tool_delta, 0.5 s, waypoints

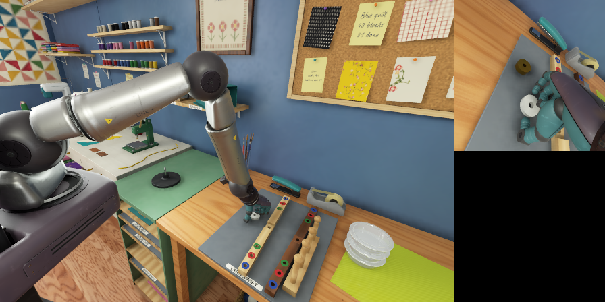R 121 561 632, 0 100 0, 70 0 71, 30, tips 16 15 107, 16 78 107, 6 43 72, -10 40 64, -22 39 57. Base. Camera 1328, 1 40 92, 100 -2 0

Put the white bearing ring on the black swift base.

R500500504500500500492t501505499i501495500m500500501r500500502l501500503
